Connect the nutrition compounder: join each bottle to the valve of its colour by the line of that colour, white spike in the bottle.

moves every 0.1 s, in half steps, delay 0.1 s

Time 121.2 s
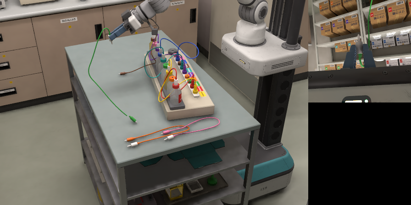C533 R454649606417554488512496401013e570580666

hold
R500500498
hold
hold
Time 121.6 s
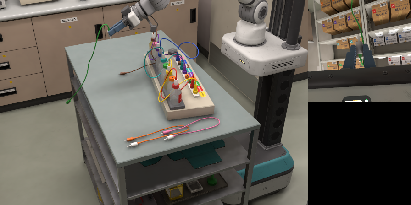C533 R453648606416554489511496401013e570580666

hold
hold
hold
hold
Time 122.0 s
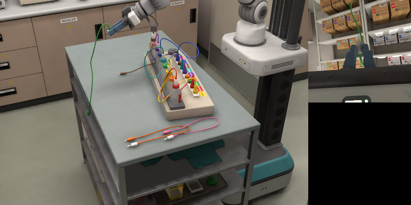C533 R453648606416554489511496401013e570580666

hold
hold
hold
hold
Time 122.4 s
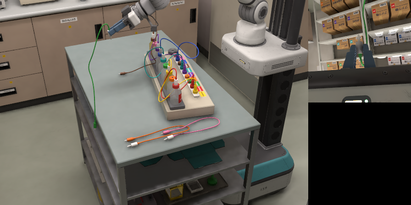C533 R453648606416554489511496401013e570580666

hold
hold
hold
hold
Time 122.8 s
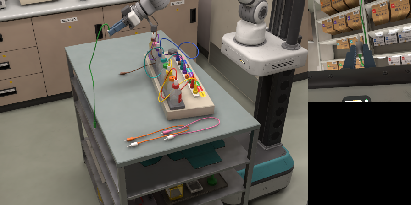C533 R453648606416554489511496401013e570580666

hold
hold
hold
hold
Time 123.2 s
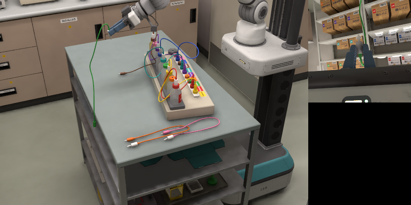C533 R453648606416554489511496401013e570580666

hold
hold
hold
hold
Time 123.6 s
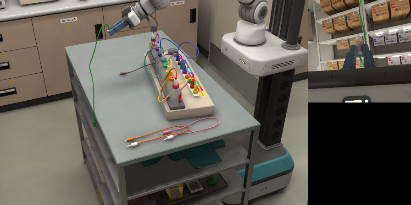C533 R453648606416554489511496401013e570580666

hold
hold
hold
hold
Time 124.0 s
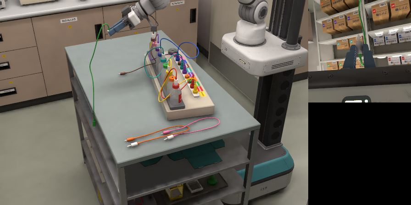C533 R453648606416554489511496401013e570580666

hold
hold
hold
hold
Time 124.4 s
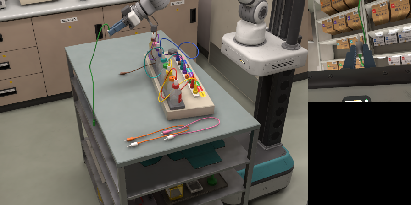C533 R453648606416554489511496401013e570580666

hold
hold
hold
hold
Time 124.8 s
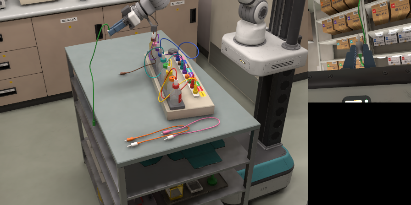C533 R453648606416554489511496401013e570580666

R502464500500500502500
R506428499499500504500
R526402502498498508500
R550400505497498514500
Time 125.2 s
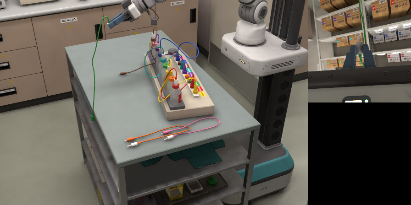C533 R457632606414549487512495401013e575577669

R585430514
R611472526501500506500
R620500532
R622516534502498500500
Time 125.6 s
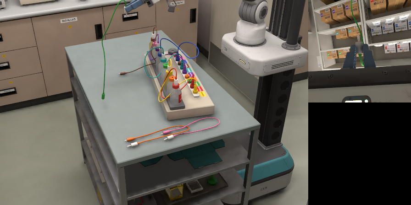C533 R477626611412545487512496401013e592567679

R616536533502498500500
R606554531502498500500
R579586525502498498500
R549612519503496497500
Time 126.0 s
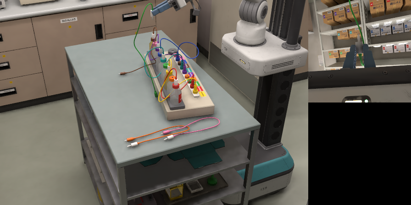C533 R501641618412545486515497401013e603563687

R532628513505496495500
R527628510505496495500
R527620510503496497500
R524610511501496496500
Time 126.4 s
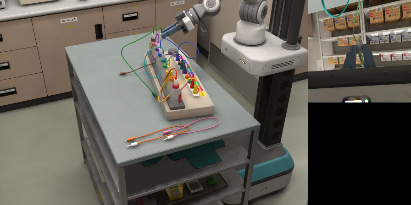C533 R507668621414548484518500402013e596566678

R519594508500496498500
R511576504500496498500
R505554503
R502534502
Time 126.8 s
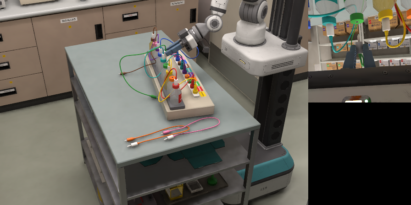C533 R509682622415549483520500402013e588572668

R502516500
hold
hold
hold
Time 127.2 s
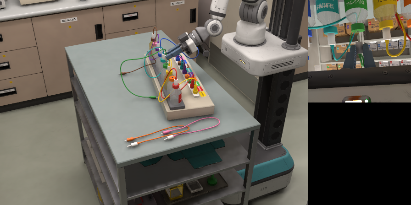C533 R509684622415549483520500402013e587573667

hold
hold
hold
R500504502499500506500
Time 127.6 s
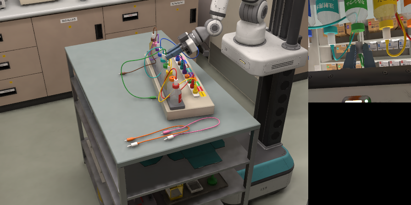C533 R509684622415549483520500402013e587572667

R498510500498500510500
R500516498
R500518500
R502522502
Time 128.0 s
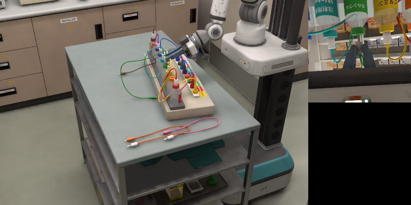C533 R509686622412545482520500402013e585575663

R498528500500500500500
R498530500
R498530500
R498530500
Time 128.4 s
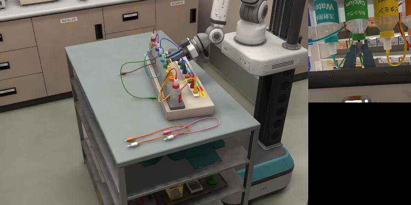C533 R509689622411542482520500402014e582578659

hold
hold
R500512500501500496500
R500502500500500500510
R500500500500500500507
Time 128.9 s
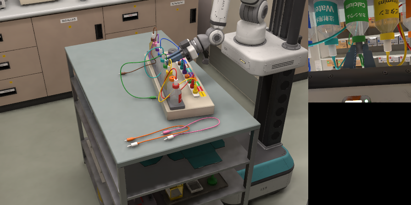C533 R509689622411542482520500402013e582578659

R500498500
hold
R506496501
R527486506
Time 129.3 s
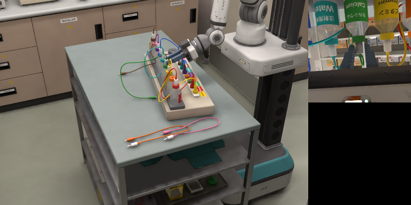C533 R510689622411542482520500402020e583578659

R551472511500500498500
R552448517504508489500
R535434520511516478509
R499438514513518470500
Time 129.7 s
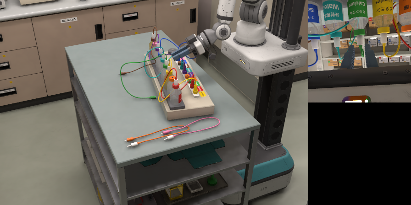C533 R519679625414549489514502401020e595569670

R466452507511518466500
R447466499509518465500
R446478493508518465500
R445494488508516463500
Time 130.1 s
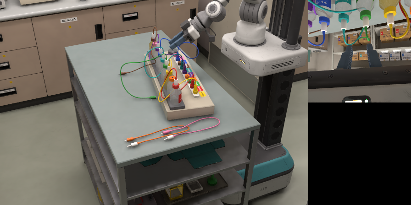C533 R511671626426568502503507400029e595567677

R444510486509516457500
R445528480511516447500
R449542473509512439500
R454554466505508429500
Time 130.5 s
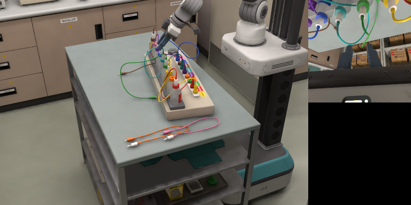C533 R498676621461591517494516401029e579576667

R459564463498504424500
R471582463492500421500
R486598468490498422500
R501608478486498430500
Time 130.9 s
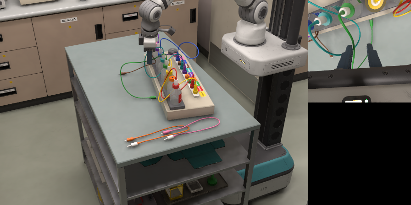C533 R492690614512598515501515401030e551602656

R509608488485498437500
R513592495484498452500
R513574499487498465500
R510550500492500480500
